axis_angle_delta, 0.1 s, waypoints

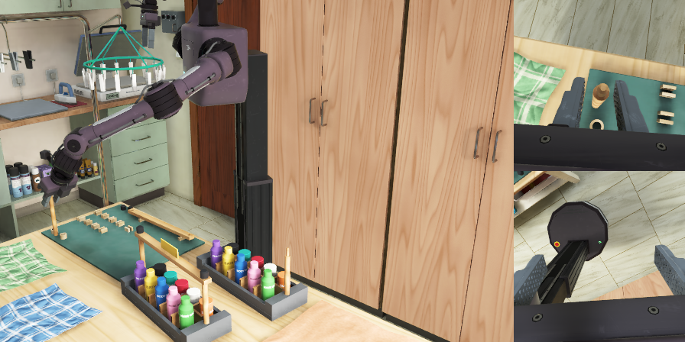R 223 -284 565, 12 6 -99, 2 -100 -6, 110. L 661 163 134, 33 -52 -79, -85 -53 0, 29. Base. Camera 636 1920 827, -35 -87 -34, -93 37 0

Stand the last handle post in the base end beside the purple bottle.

right position: 0.0 0.0 0.0
left position: 0.0 0.0 -0.1; rotation: 0.20 0.10 0.97 0.8
base: 0.0 0.0 0.0
